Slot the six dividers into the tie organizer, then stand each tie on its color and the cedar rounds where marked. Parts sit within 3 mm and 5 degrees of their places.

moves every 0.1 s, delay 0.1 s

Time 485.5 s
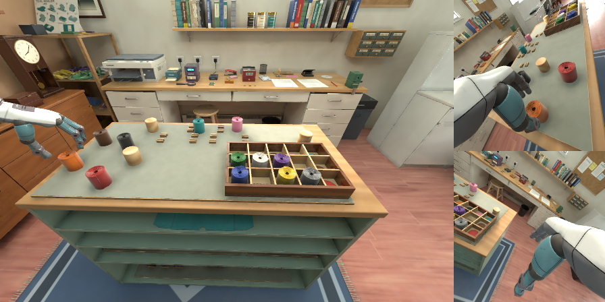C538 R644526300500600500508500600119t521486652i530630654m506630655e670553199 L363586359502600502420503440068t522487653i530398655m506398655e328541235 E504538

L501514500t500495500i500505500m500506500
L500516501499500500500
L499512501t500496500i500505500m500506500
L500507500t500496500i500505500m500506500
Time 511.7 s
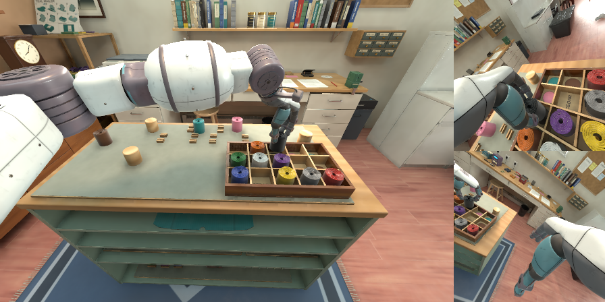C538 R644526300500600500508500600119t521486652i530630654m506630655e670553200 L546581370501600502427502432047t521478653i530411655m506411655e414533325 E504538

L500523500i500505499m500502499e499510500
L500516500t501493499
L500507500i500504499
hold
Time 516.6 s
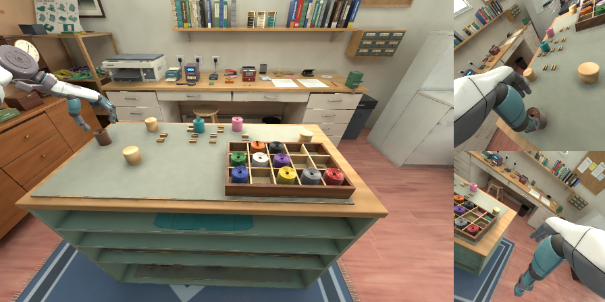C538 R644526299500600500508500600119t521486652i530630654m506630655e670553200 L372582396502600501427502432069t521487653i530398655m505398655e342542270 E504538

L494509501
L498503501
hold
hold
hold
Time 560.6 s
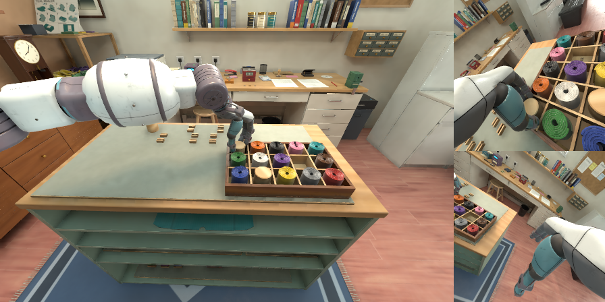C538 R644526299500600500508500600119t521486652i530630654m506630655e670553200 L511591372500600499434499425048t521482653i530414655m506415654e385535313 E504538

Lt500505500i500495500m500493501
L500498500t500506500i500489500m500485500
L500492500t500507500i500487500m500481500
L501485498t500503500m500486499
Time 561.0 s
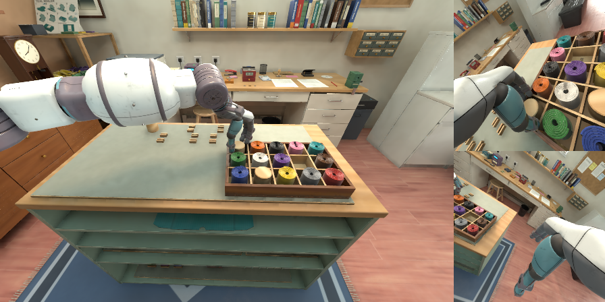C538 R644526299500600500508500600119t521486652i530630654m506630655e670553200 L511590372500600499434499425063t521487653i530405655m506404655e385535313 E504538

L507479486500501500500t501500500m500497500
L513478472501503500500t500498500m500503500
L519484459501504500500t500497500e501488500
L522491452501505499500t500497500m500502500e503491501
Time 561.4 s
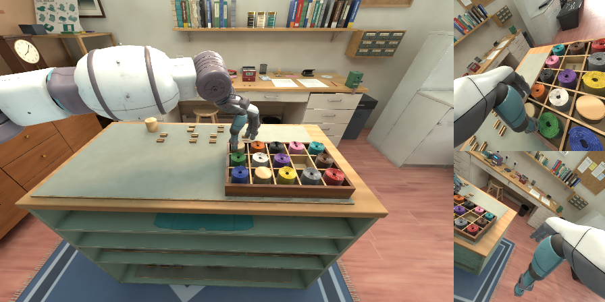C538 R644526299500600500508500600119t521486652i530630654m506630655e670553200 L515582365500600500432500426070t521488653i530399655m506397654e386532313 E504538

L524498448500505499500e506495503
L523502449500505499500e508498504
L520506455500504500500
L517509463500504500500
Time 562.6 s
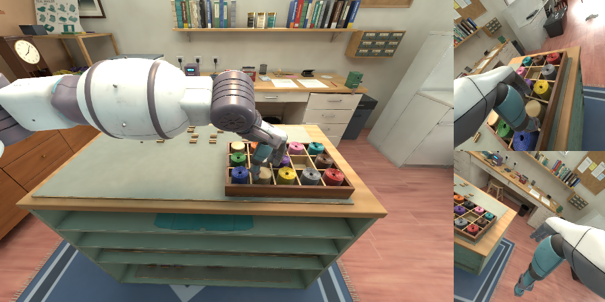C538 R644526300500600500508500600119t521486652i530630654m506630655e670553200 L528587336501600501426502433067t521486653i530399655m506398654e391532316 E504538

hold
L500506500501501500500t500497500i499503500m500503500
L500512499t500495500i499505500m500505500e497505500
L499513499m500505500e499505500
L500509500t500496500i500505500m500505500e498503500
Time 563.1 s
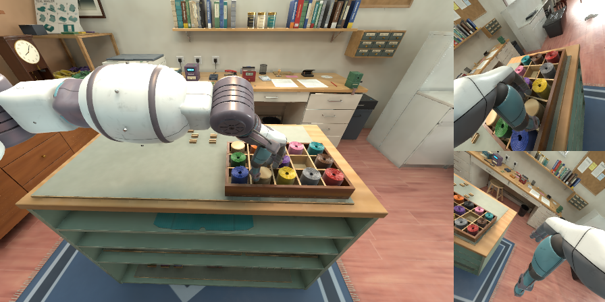C538 R644526300500600500508500600119t521486652i530630654m506630655e670553200 L528589336501600502425502434060t522483653i530402655m506402655e391533316 E504538

L500504501t500496500i500506500m500505500
Lt500496500i500506500m500505500
Lt500496500i500506500m500505500
Lt500496500i500507500m500505500
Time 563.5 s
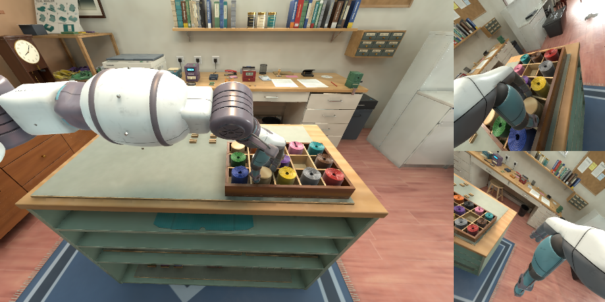C538 R644526300500600500508500600119t521486652i530630654m506630655e670553200 L528591336501600502425502434050t522479653i529409655m506408654e391534316 E504538

Lt500501500i500502500m500505500
Lt500499500i500503499m500501500
Lt500495499i500504499
Lt500490499i500506499
Lt501488498i500507499m500502499
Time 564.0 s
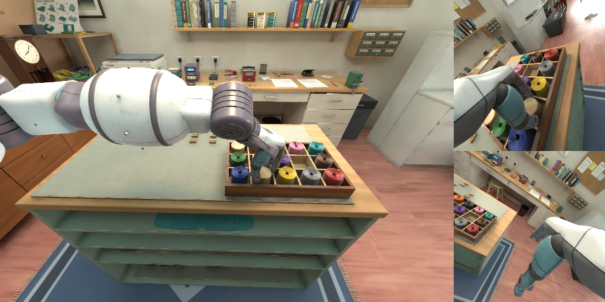C538 R644526300500600500508500600119t521486652i530630654m506630655e670553200 L528591336501600502425502434047t522479653i530412655m506411655e391534316 E504538

Lm500503499
L500498500i500508499m500504499
L500497500i500509498
L500497499
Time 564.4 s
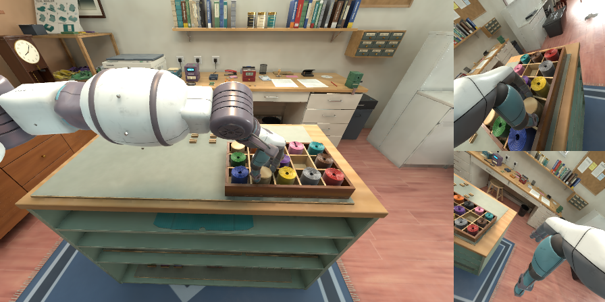C538 R644526300500600500508500600119t521486652i530630654m506630655e670553200 L528591336501600502425502434045t522477653i530412655m506411654e391534316 E504538

L500498497
hold
hold
hold
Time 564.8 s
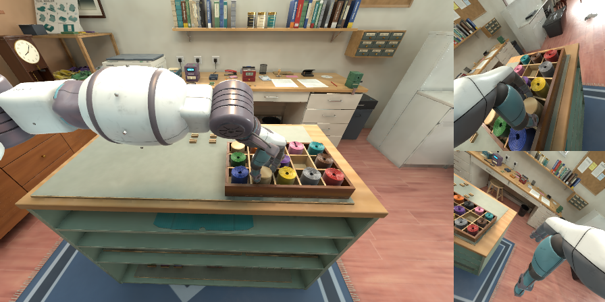C538 R644526300500600500508500600119t521486652i530630654m506630655e670553200 L528590335501600502425502434045t521478653i530413655m506412654e391534316 E504538

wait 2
L500501500t501490499i500506499m500502499
L500503500t501491499
L500504500501500500500t501492499i500505499
hold
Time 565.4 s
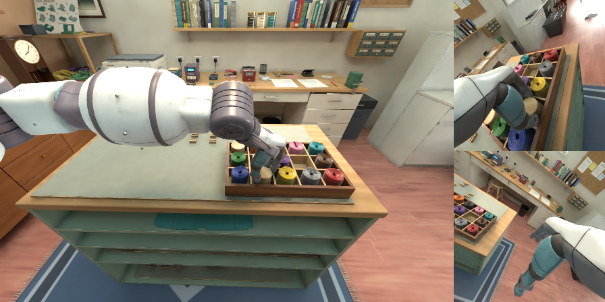C538 R644526300500600500508500600119t521486652i530630654m506630655e670553200 L528591335501600502425502434045t521478653i530413655m506412654e391534316 E504538

L500501500t501493500m500502500
Li499505499
hold
hold
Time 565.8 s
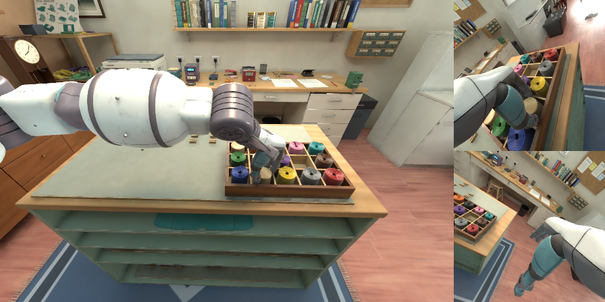C538 R644526300500600500508500600119t521486652i530630654m506630655e670553200 L528591335501600503425503434046t521478653i530413655m506412655e391534316 E504538

Lt501494499
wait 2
Lt501497500i500502500m500501500
Lt500500501i500499500m500499500
Lt500501500
Lm500499500
Lt500502500i500499500m500499500
Lm500499500
Lt500505500i500497500m500497500
L500498499t501505500
L500491500t501506500
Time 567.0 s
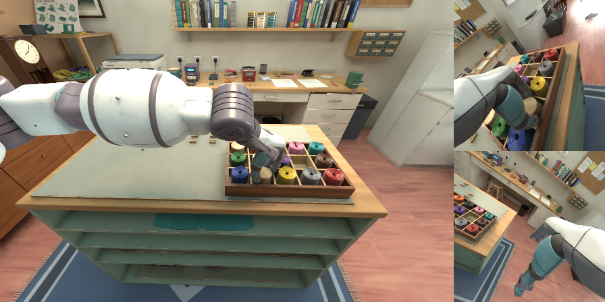C538 R644526300500600500508500600119t521486652i530630654m506630655e670553200 L528591335501600503425503434051t520479653i530409655m505408655e391534316 E504538

L500484500
L499486500m500499500
Lt500497500i500498500
Lt500495500
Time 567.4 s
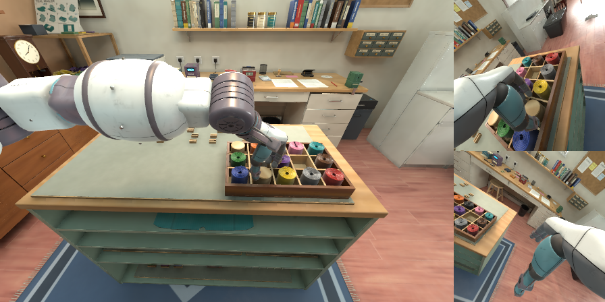C538 R644526300500600500508500600119t521486652i530630654m506630655e670553200 L527586335501600503425503434057t521484653i530408655m505407655e391532316 E504538

Lt500495500
L498499502t500499500i500497500m500497500
L487492510t500504500i500494500m500494500
L474484520t500506500i500494500m500493500e475490486
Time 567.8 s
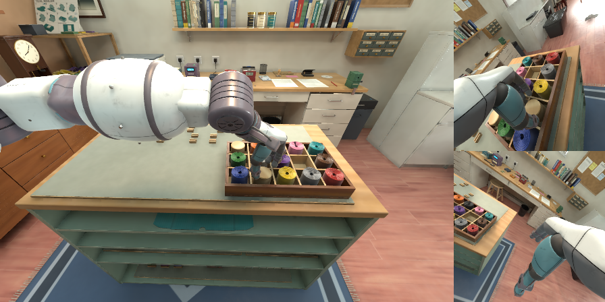C538 R644526300500600500508500600119t521486652i530630654m506630655e670553200 L527586336501600503425503434056t522480653i530404655m505404655e390532316 E504538

L462484529
L456490532t500502500
L454496534
L454499535e469503478
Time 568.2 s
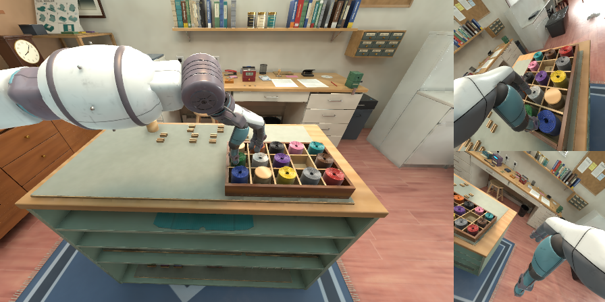C538 R644526299500600500508500600119t521486652i530630654m506630655e670553200 L511581348501600503425503434066t521485653i530399655m505399655e379530309 E504538

L454500535e472504479
L455500535e476505481
L455500535e478506482
L454499535e481502483
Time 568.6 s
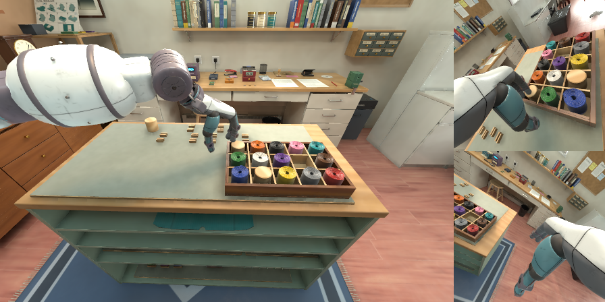C538 R644526299500600500508500600119t521486652i530630654m506630655e670553200 L493580362501600502425503434066t521485653i530399655m505399655e367532300 E504538

L454500535
L454500535
L454501535
L454500534e491503491
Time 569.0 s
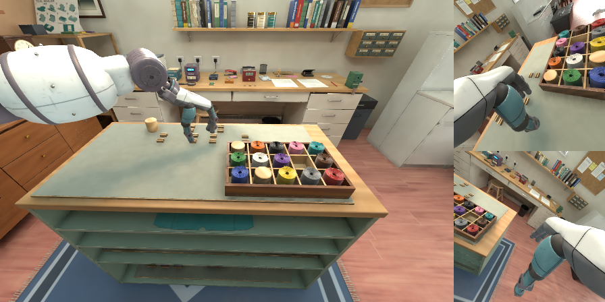C538 R644526299500600500508500600119t521486652i530630654m506630655e670553200 L475581376501600502425503434066t521485653i530399655m505399655e360534294 E504538

L455500534e493502493
L455499534500499500500e495502495
L454501534e497504497
L454500535e499504499
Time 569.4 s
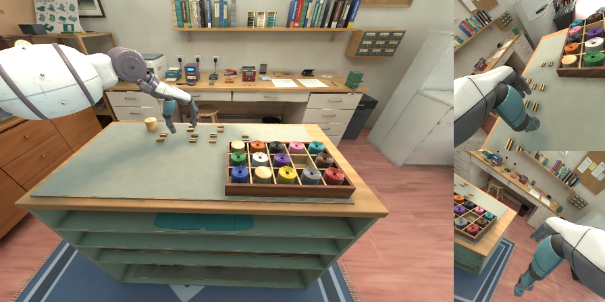C538 R644525299500600500508500600119t521486652i530630654m506630655e670552200 L456580390502600502425502434066t521485653i530399655m505399655e357536291 E504538

L454500535500500500500e501503501
L455501534
L455500535
L455501534
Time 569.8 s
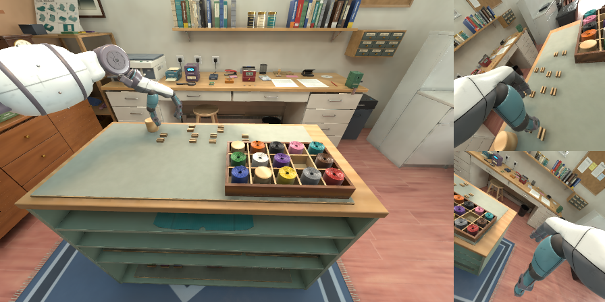C538 R644526299500600500508500600119t521486652i530630654m506630655e670553200 L438580404502600501425503434066t521485653i530399655m505399655e358537291 E504538

L455502534e510501510
L456503533e512499512
L460505530
L467509525
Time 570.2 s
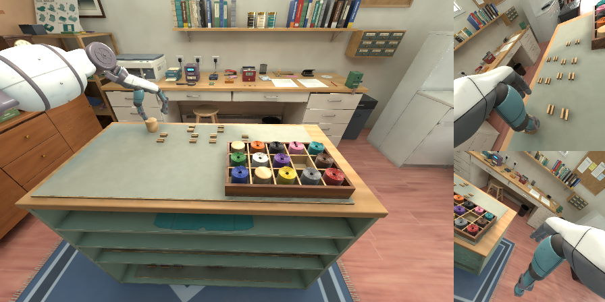C538 R644526299500600500508500600119t521486652i530630654m506630655e670553200 L419581418503600501425503434066t521485653i530399655m505399655e362539295 E504538

L479511517
L489512509
L496508503
hold
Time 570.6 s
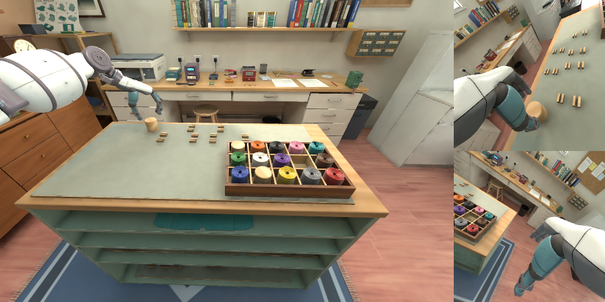C538 R644526299500600500508500600119t521486652i530630654m506630655e670552199 L412585424502600501425503434066t521485653i530399655m505399655e366541299 E504538

hold
hold
hold
L501508500t500496500i500503500m500504500
L501516500t500494500i500505500m500506500
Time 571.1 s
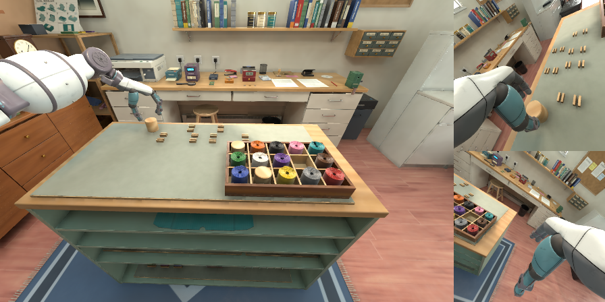C538 R644526299500600500508500600119t521486652i530630654m506630655e670552200 L412586424502600502425502434066t521485653i530399655m505399655e366541299 E504538

L501518500
L500512500t500496500i500506500m500506500
L500506500t500496500i500506500m500506500
Lt500501500i500506500m500506500
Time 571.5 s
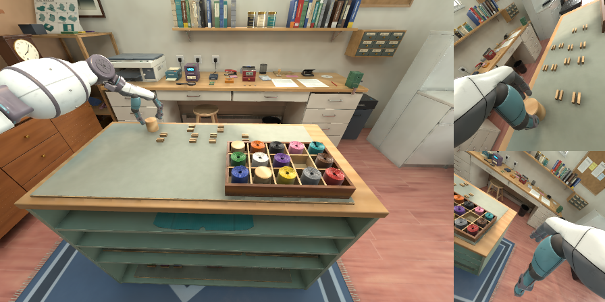C538 R644526299500600500508500600119t521486652i530630654m506630655e670552199 L412591424502600502425502434055t522480653i530405655m505405655e366544299 E504538

Li500506500m500506500
Li500507500m500506500
Li500507500m500506500
Lt500496499i500502499m500501499
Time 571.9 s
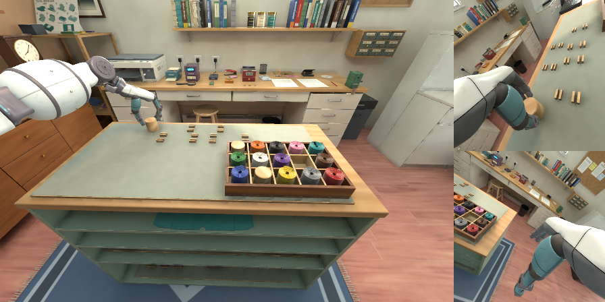C538 R644526299500600500508500600119t521486652i530630654m506630655e670552199 L412592424502600502425503434048t521481653i530413655m505413655e366544299 E504538

Lt500491499i500502499
Lt501488499i500504499m500501499
Lt501489499i500506499m501503499
L500498500t501489499i500508498m501505499
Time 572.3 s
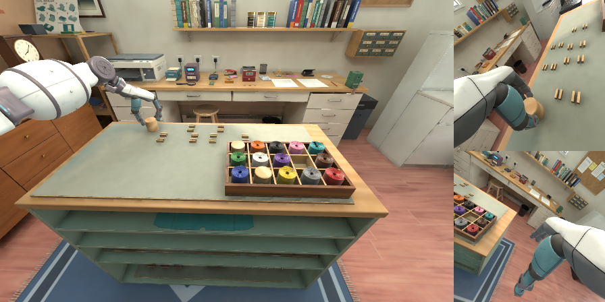C538 R644526299500600500508500600119t521486652i530630654m506630655e670552199 L412592424502600502425502434046t521479653i530413655m505413655e366544299 E504538

L500491500
L501480499m500505499e500487501
L507465496
L516455492
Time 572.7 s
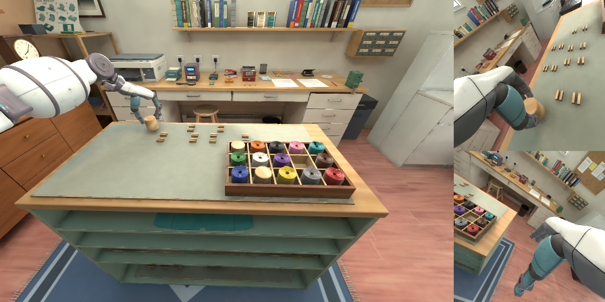C538 R644526299500600500508500600119t521486652i530630654m506630655e670552199 L412589424502600501425502434045t521479653i530414654m506414655e366542299 E504538

L533457485
L548465478499501500500e497483496
L558480474e497487496
L562491472e498492497
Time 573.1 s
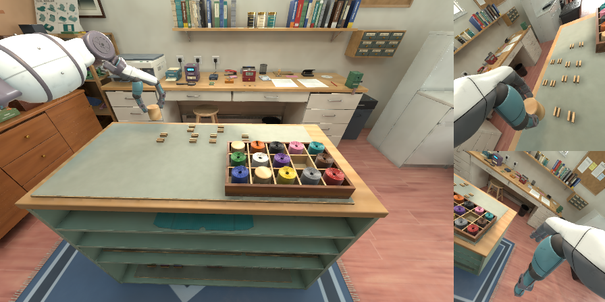C538 R644526299500600500508500600119t521486652i530630654m506630655e670553200 L424573418502600501425502434045t522479653i530415654m506414655e365535298 E504538

L563499471e501497501
L563499471e503495502
L564500470e507494506
L564499470500501499500e509494507
